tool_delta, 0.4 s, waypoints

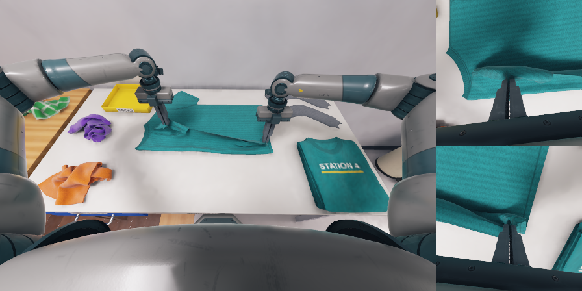R 222 564 394, 0 98 -20, 100 0 0, 3. L -246 514 460, 0 100 -7, 100 0 0, 4. Base. Head 0 57. Camera 1436, 0 84 54, 100 0 0

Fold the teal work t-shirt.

R470500483500502500497 L441500449500498500497 B500500500 E500500
